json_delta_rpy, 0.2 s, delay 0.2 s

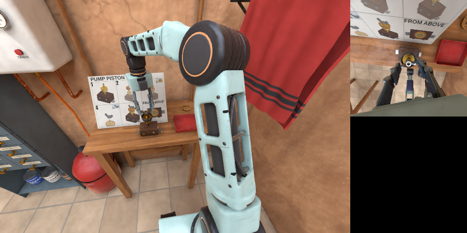R 523 206 169, -1 0 -100, 38 -93 0, 52. Base. Camera 4 124 557, 75 -10 -66, -13 -99 0

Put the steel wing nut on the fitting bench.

{"arm": {"position": {"x": -0.3, "y": 1.5, "z": 3.0}, "grip": 0.32}}
